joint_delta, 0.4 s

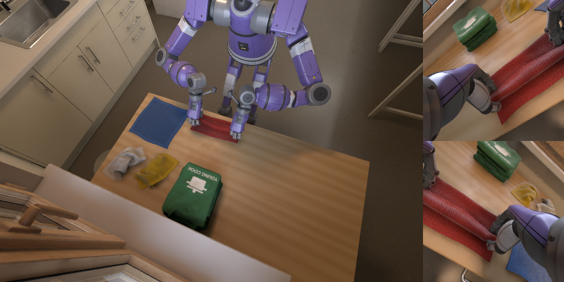R joints 57 37 -54 124 26 -94 60, 419 -98 847, -18 0 -98, 98 3 -18, 22, tips 16 30 123, 21 67 125, 4 68 125, -13 66 122. L joints 69 44 -68 125 31 -88 69, 415 105 847, -17 1 -98, -98 4 17, 30, tips 15 -24 124, 21 -70 125, 4 -70 125, -13 -69 122. Torso joints 441. Base. Camera 921 266 1816, -37 -24 -90, -39 92 -8

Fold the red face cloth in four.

R478513495540484488518508t499494502i500502500m500501501r500504500 L492515484538485489526499t500500500i500500500m500499500r500500500 B500500500
